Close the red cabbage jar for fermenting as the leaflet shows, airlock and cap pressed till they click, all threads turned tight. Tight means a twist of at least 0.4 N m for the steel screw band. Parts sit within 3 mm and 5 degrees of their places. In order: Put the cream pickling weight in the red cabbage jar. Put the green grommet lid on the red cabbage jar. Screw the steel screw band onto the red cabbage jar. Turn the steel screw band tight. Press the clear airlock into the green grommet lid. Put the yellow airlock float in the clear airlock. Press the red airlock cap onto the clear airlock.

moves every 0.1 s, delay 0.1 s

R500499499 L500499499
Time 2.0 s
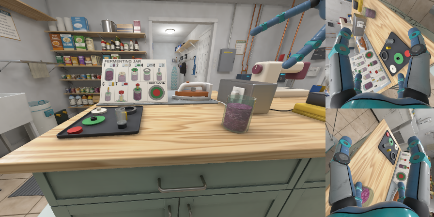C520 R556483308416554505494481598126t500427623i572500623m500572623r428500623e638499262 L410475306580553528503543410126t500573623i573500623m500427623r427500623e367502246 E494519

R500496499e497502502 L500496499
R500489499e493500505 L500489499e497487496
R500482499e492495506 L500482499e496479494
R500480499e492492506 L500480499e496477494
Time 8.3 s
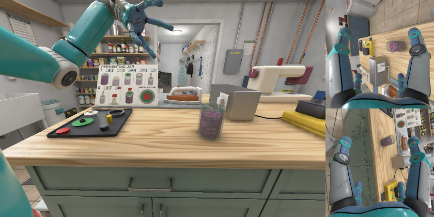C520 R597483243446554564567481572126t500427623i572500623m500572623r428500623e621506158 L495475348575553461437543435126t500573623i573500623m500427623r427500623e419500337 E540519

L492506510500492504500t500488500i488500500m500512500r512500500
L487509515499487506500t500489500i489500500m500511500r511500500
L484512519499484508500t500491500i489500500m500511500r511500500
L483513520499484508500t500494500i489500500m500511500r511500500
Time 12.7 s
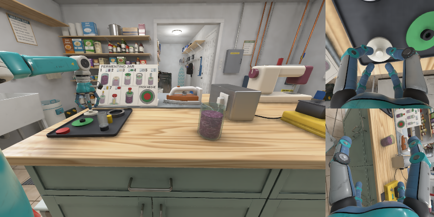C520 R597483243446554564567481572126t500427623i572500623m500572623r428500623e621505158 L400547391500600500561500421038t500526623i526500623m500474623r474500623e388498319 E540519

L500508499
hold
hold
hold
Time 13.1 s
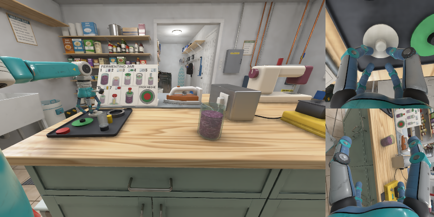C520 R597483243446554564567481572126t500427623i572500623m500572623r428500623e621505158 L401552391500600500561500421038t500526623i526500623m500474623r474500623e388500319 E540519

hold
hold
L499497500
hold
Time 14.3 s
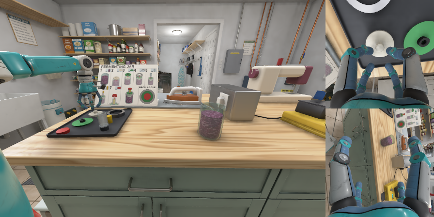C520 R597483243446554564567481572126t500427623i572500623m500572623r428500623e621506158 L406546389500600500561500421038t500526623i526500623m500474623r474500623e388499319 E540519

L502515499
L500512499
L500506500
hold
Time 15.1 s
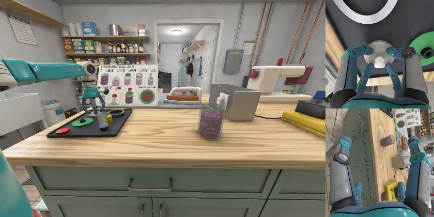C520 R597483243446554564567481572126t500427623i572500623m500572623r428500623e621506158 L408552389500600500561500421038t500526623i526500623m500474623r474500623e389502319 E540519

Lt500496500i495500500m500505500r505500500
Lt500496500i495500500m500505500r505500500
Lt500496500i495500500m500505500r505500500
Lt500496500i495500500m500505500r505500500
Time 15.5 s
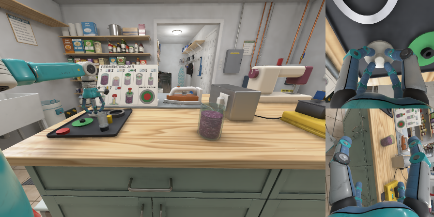C520 R597483243446554564567481572126t500427623i572500623m500572623r428500623e621506158 L408552389500600500561500421029t500521623i521500623m500479623r479500623e389502319 E540519

Lt500496500i495500500m500505500r505500500
Lt500496500i495500500m500505500r505500500
Lt500496500i495500500m500505500r505500500
Lt500496500i495500500m500501500r501500500
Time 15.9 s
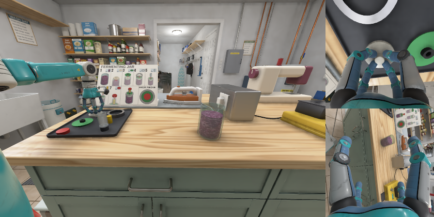C520 R597483243446554564567481572126t500427623i572500623m500572623r428500623e621506158 L408552389500600500561500421019t500517623i516500623m500484623r484500623e389502319 E540519

Lt500496500i500500499
Lt500495497i490500495m500510495r510500495
Lt500489493i482500489m500520489r520500489
Lt500485490i475500484m500527483r526500483
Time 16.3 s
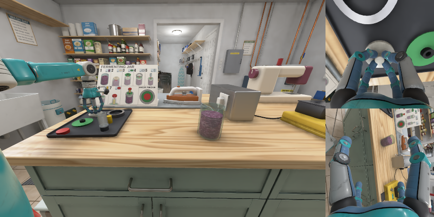C520 R597483243446554564567481572126t500427623i572500623m500572623r428500623e621506158 L408552389500600500561500421016t500514623i515500623m500484624r484500624e389502319 E540519

Li476500485m500525485r525500485
Lr524500485
Lm500524485
hold
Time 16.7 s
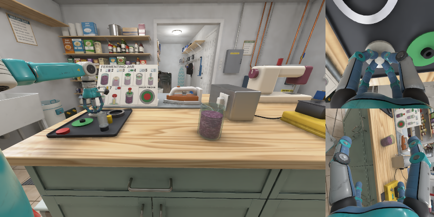C520 R597483243446554564567481572126t500427623i572500623m500572623r428500623e621506158 L408552389500600500561500421013t500513622i513500623m500486623r486500623e389502319 E540519

hold
L499483499
L499467499
L499454500503498500500e494482501
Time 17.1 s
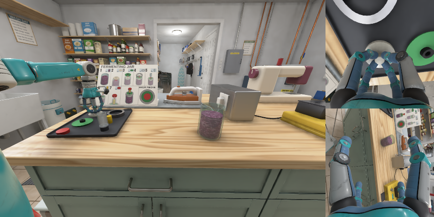C520 R597483243446554564567481572126t500427623i572500623m500572623r428500623e621506158 L408550389500600500561500421013t500513622i513500623m500486623r486500623e388501319 E540519

L501449499506495499500e491483497
L509450495508492498500e486478491
L521455490510490497500e486477491
L535466485509491497500
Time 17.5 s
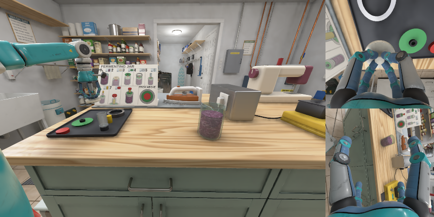C520 R597483243446554564567481572126t500427623i572500623m500572623r428500623e621505158 L410530388501600508566505425013t500513622i513500623m500486623r486500623e384492318 E540519

L544478483508492498500
L549484482509492498500
L550487482509492498500
L550488481509491497500e510501510
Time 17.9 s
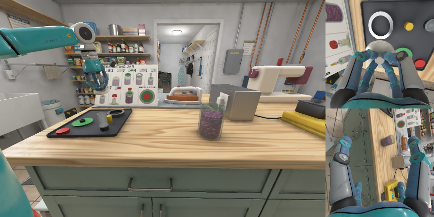C520 R597483243446554564567481572126t500427623i572500623m500572623r428500623e621506158 L427519382502597522575513435013t500513622i513500623m500486623r486500623e383489316 E540519

L550488481508491497500e513501513
L550489481504491495500e516492516
L550488482500491493500e520487519
L550489481498491492500e525490521
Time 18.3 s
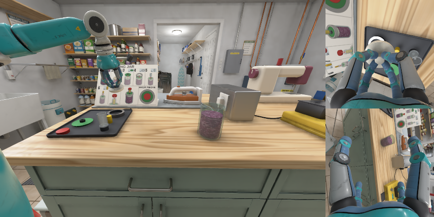C520 R597483243446554564567481572126t500427623i572500623m500572623r428500623e621506158 L449515375503594533584516448013t500513622i513500623m500486623r486500623e388487322 E540519

L549490482497491492500e530497522
L549490482497491492500e534499522
L549490482498491493500e533494520
L550490481498491493500e535493519
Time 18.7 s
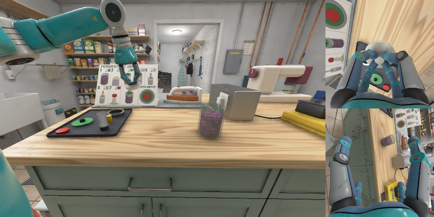C520 R597483243446554564567481572126t500427623i572500623m500572623r428500623e621505158 L471511367509595530591504459013t500513622i513500623m500486623r486500623e401484332 E540519

L550490481497491492500e539494518
L549492481497491492500e538499515
L550491481497491492500e540496513
L550491481496491495500e546491512
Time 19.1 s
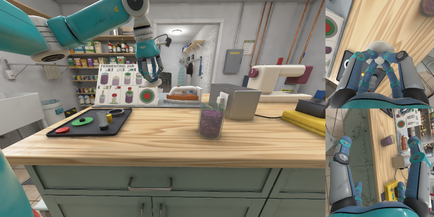C520 R597483243446554564567481572126t500427623i572500623m500572623r428500623e621505158 L493508359515595528596493473013t500513622i513500623m500486623r486500623e417482340 E540519

L549493481494490499500e550485510
Re500501501 L550493482492490502500e555481506
Re499501500 L550493483491491504500e557479501
Re499502500 L550495481491491504500e557479496
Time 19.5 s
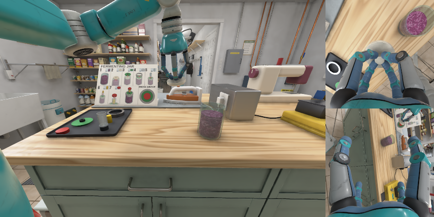C520 R597483243446554564567481572126t500427623i572500623m500572623r428500623e621505158 L515506352514597522599489488013t500513622i513500623m500486623r486500623e439476344 E540519

L549498482492491504500e554484492
L545506484492491504500e552495489
L539515486491490504500
L524520491491491504500
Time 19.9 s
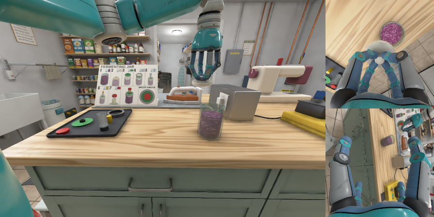C520 R597483243446554564567481572126t500427623i572500623m500572623r428500623e620506159 L536506344505599510600495503013t500513622i513500623m500486623r486500623e463470341 E540519

L509520496494494503500i477499486r524499486
L501512498497497501500i477499486r524499486
Li477499486r524499485
L500498499500500499500
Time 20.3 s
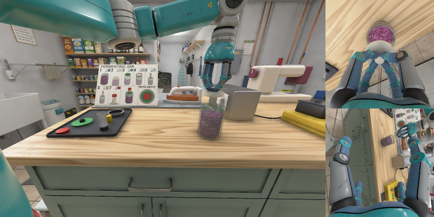C520 R597483243446554564567481572126t500427623i572500623m500572623r428500623e621506158 L543514342500600500599500513013t500513622i513500623m500486623r486500623e472474338 E540519

hold
L500500501500500500500
L504506504499500501500
L509512507499500502500
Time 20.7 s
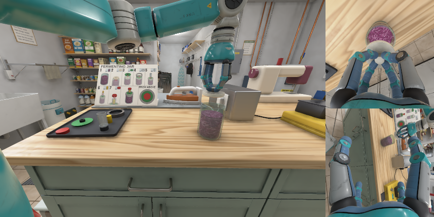C520 R597483243446554564567481572126t500427623i572500623m500572623r428500623e621506158 L543515342500600500599500513013t500513622i513500623m500486623r486500623e472474338 E540519

L508515506499500502500i477499486r524499485
L504516503500500501500i477499486r524499485
L501515501i477499486r524499485
L500514499i477499486r524499485
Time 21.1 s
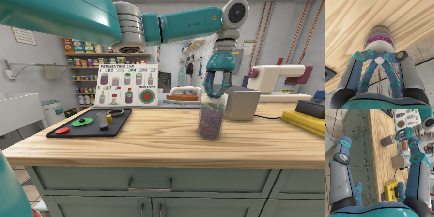C520 R597483243446554564567481572126t500427623i572500623m500572623r428500623e620506158 L546521345498600498599503513013t500513622i513500623m500486623r486500623e476477336 E540519

L500513499i477499486r524499485
L499512499i477499486r524499485
L499512499i477499486r524499485
L499511499i477499486r524499485
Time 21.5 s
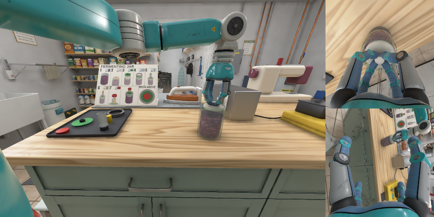C520 R597483243446554564567481572126t500427623i572500623m500572623r428500623e620506158 L546528345498600499599503513013t500513622i513500623m500486623r486500623e476480336 E540519

L499506499t500486492i477499486r524499485
Li477498486r524498485
Li477498486r524498485
Li477498486r524498485
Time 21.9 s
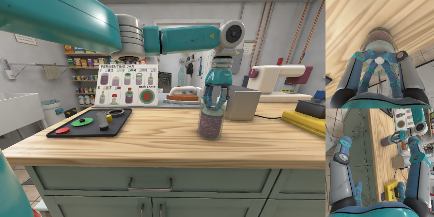C520 R597483243446554564567481572126t500427623i572500623m500572623r428500623e621506158 L546532344498600499599503513013t500513622i513500623m500486623r486500623e476482336 E540519

Li477498486r524498485
Li477498486r524498485
Lt500493496i488499494m500513493r513499493
L500499499t500499500i499500500m500501500r501500500
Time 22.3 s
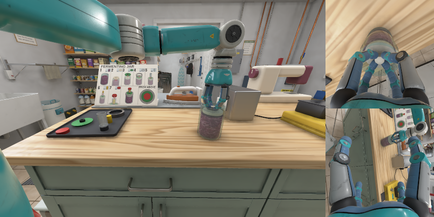C520 R597483243446554564567481572126t500427623i572500623m500572623r428500623e621506158 L546532345498600499599503513013t500513622i513500623m500486623r486500623e476482336 E540519

Lt500502500i501500500m500499500r499500500
Lt500503500i503500500m500497500r497500500
Lt500503499i503500499m500497499r497500499
hold
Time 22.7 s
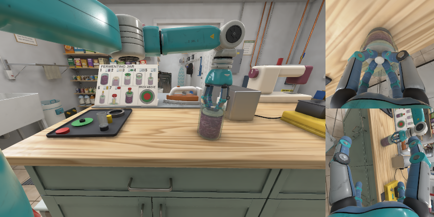C520 R597483243446554564567481572126t500427623i572500623m500572623r428500623e621506159 L546532344498600499599503513018t500515623i515500623m500484624r484500624e476482336 E540519

Lt500501500
hold
Lr497500500
Lr497500501
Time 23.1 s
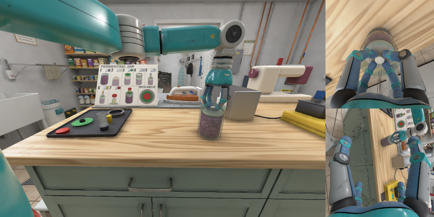C520 R597483243446554564567481572126t500427623i572500623m500572623r428500623e621506159 L546532344498600499599503513022t500517622i517500622m500482623r484500622e476482336 E540519

Li502500501
hold
L499490499500499499500r496500502
L499475499502497498500i502500501
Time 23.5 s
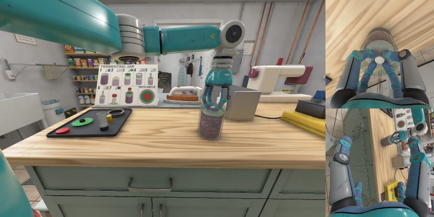C520 R597483243446554564567481572126t500427623i572500623m500572623r428500623e621506159 L546532345498600499599503513022t500517622i517500622m500482623r483500622e476482336 E540519

L495465500504493496500i502500500
L488465500505488493500t500501500i501500500m500499500r500500499
L474473503506486492500t500502501
L459483505506487492500r501500499
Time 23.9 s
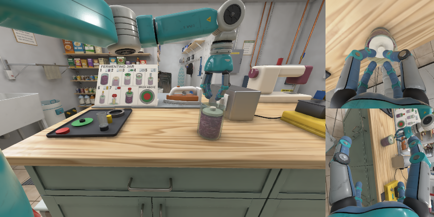C520 R597483243446554564567481572126t500427623i572500623m500572623r428500623e620506159 L544520345504600504597496523022t500517622i519500623m500481623r480500624e471477339 E540519

L449492507506487492500
L447496507506486492500
L447498506506485492500
L447498506507485492500
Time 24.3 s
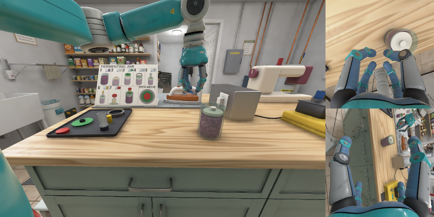C520 R597483243446554564567481572126t500427623i572500623m500572623r428500623e621506159 L525515348514598515589481541025t500519623i519500623m500481623r481500623e447475344 E540519

L446499506505485493500
L446499507502484496500
L446499508500482498500
L445499508499482499500
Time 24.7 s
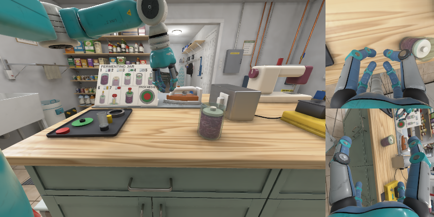C520 R597483243446554564567481572126t500427623i572500623m500572623r428500623e621506159 L502515351518595527575469559025t500519623i519500623m500481623r481500623e420472341 E540519

L445500507499483500500
L446500507499483500500
L446500508499483500500
L446501508499483500500
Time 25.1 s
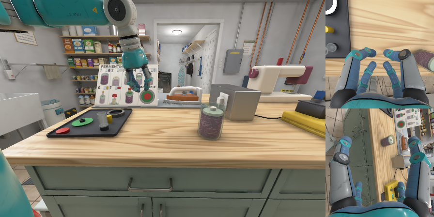C520 R597483243446554564567481572126t500427623i572500623m500572623r428500623e621506159 L478515354512595530556469576025t500519623i519500623m500481623r481500623e400464330 E540519

L445501508499483499500
L445502508499482499500
L446503508497482500500
L446504508494483499500
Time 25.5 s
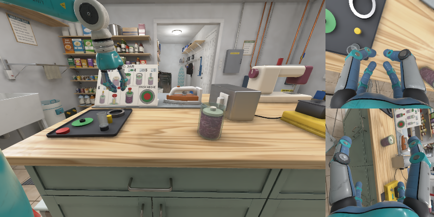C520 R597483243446554564567481572126t500427623i572500623m500572623r428500623e621506159 L454516358505595531534469589025t500519623i519500623m500481623r481500623e387451313 E540519

L446506509491484499500
L447507508490485499500
L447509508490486499500
L447512508491486499500e496498493
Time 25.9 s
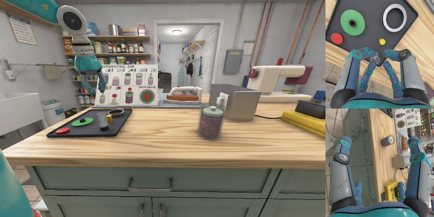C520 R597483243446554564567481572126t500427623i572500623m500572623r428500623e621506159 L431519361500598520511480597025t500519623i519500623m500481623r481500623e383442302 E540519

L453518507492486499500
L462523506491486499500
L474525504491487499500
L487524502493489499500
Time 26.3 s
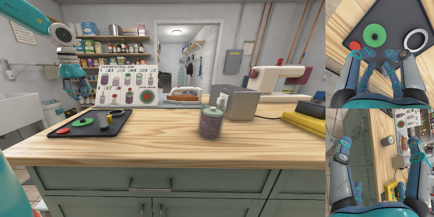C520 R597483243446554564567481572126t500427623i572500623m500572623r428500623e621506159 L411528364500600507490493599025t500519623i519500623m500481623r481500623e382443302 E540519

L496517501496493500500
L499507500
L500500499500499500500
hold
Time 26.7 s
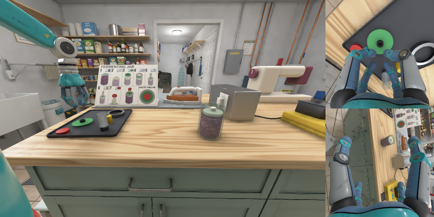C520 R597483243446554564567481572126t500427623i572500623m500572623r428500623e621506158 L407535364500600500479500598025t500519623i519500623m500481623r481500623e383447306 E540519

hold
L500508500t500507500i507500500m500494500r494500500
L500519501
L500526501
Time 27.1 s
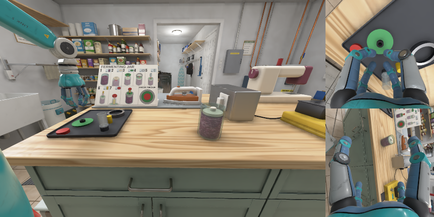C520 R597483243446554564567481572126t500427623i572500623m500572623r428500623e621506159 L407536364500600500478500598027t500520623i520500623m500480623r480500623e383447307 E540519

L500528501t500502500
L500525500
L500520499
L500515499r499500500
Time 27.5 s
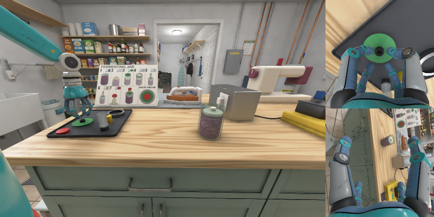C520 R597483243446554564567481572126t500427623i572500623m500572623r428500623e621506158 L407548365500600500478500598037t500526623i526500623m500475623r475500623e384452311 E540519

L500511500
L500506500
hold
L499499499
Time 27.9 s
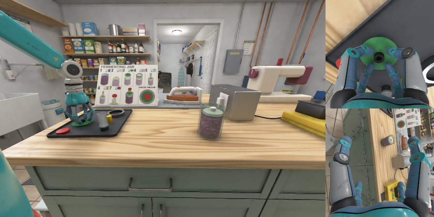C520 R597483243446554564567481572126t500427623i572500623m500572623r428500623e621506158 L408554365500600500479500598038t500526623i526500623m500475623r474500623e385455313 E540519

hold
hold
hold
Lt500495500i496500500m500504500r504500500
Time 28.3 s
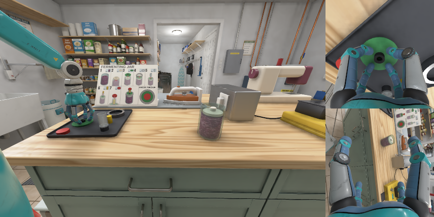C520 R597483243446554564567481572126t500427623i572500623m500572623r428500623e621506159 L408554365500600500479500598038t500526623i526500623m500475623r474500623e385455313 E540519

hold
Lt500495500i496500500m500504500r504500500
Lt500495500i495500500m500504500r505500500
Lt500495500i495500500m500504500r505500500
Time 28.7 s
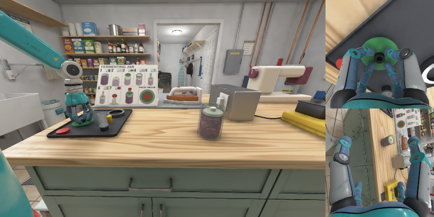C520 R597483243446554564567481572126t500427623i572500623m500572623r428500623e621506159 L408554365500600500479500598030t500521623i523500623m500478623r477500623e385455313 E540519

Lt500495500m500504500
Lt500495500i495500500m500505500r505500500
Lt500495500i495500500m500505500r505500500
Lt500495500i495500500m500505500r505500500
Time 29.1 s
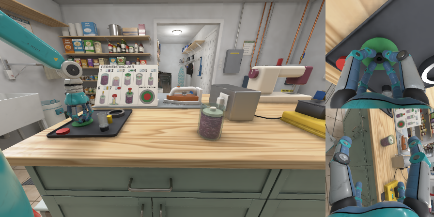C520 R597483243446554564567481572126t500427623i572500623m500572623r428500623e621506158 L408554365500600500479500598020t500516623i518500623m500482623r482500623e385455313 E540519

Lt500500499i500500499m500499500r505500500
Lt500497499i497500499m500503499r502500499
Lt500492496i489500495m500510495r509500495
Lt500487493i482500491m500517491r515500491
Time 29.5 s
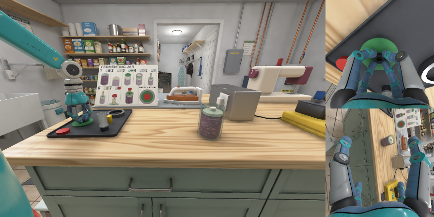C520 R597483243446554564567481572126t500427623i572500623m500572623r428500623e621506159 L408554365500600500478500598019t500515624i517500623m500483624r485500624e385455313 E540519

Lt500489494i484500492m500516492r513500493
hold
Lt500490495
hold
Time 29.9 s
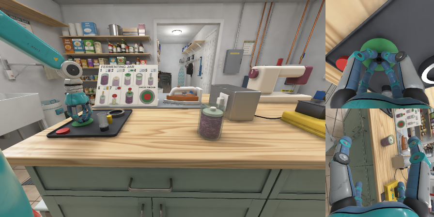C520 R597483243446554564567481572126t500427623i572500623m500572623r428500623e621506159 L408554365500600500479500598015t500513623i515500623m500484623r486500622e385455313 E540519

hold
L500483500
L500467500
L500454500503498500500
